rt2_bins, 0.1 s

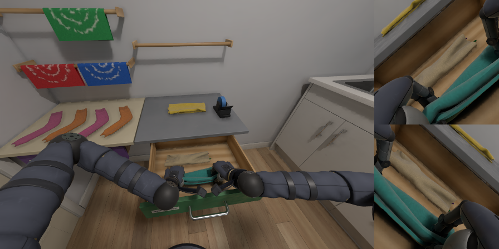R 432 -133 696, 10 7 -99, 95 30 12, 4, tips 15 37 126, 24 55 126, 8 56 126, -10 43 56, -22 42 51. L 411 30 697, 12 -5 -99, -99 4 -12, 5, tips 16 -38 123, 24 -58 125, 6 -57 124, -11 -43 56, -22 -41 51. Base. Head 0 39. Camera 136 0 1256, 78 0 -63, 0 -100 0

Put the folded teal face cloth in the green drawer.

0 127 128 128 127 130 128 187 127 114 130 129 138 129 128 138 129 128 127 131 128 128 130 126 128 128 128 130 128 175 128 139 130 128 121 129 128 121 129 128 129 131 128 128 130 128 128 128 128 128
